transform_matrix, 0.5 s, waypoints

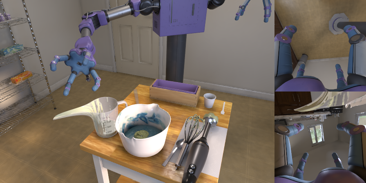R 721 -715 267, 98 -17 -13, 21 58 79, 150, tips 0 -85 179, 85 0 179, 0 85 179, -85 0 179. L 328 363 347, 0 0 -100, 0 -100 0, 195, tips 0 110 179, 110 0 179, 0 -110 179, -110 0 179. Camera 1495 -614 626, -85 16 -51, 21 98 -4
right matrix: 0.058 0.208 0.976 0.721 0.795 0.582 -0.171 -0.715 -0.604 0.786 -0.132 0.267; gripper: 0.150; thumb: 0.000 -0.085 0.179; index: 0.085 0.000 0.179; middle: 0.000 0.085 0.179; ring: -0.085 0.000 0.179
left matrix: 1.000 0.000 0.000 0.328 0.000 -1.000 0.000 0.363 0.000 0.000 -1.000 0.347; gripper: 0.195; thumb: 0.000 0.110 0.179; index: 0.110 0.000 0.179; middle: 0.000 -0.110 0.179; ring: -0.110 0.000 0.179

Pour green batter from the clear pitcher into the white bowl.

right matrix: 0.359 0.371 0.856 0.711 0.790 0.367 -0.491 -0.701 -0.496 0.853 -0.162 0.252; index: 0.085 0.000 0.178; middle: 0.000 0.085 0.178; ring: -0.085 0.000 0.178
left matrix: 1.000 0.000 0.000 0.329 0.000 -1.000 -0.001 0.363 0.000 0.001 -1.000 0.347
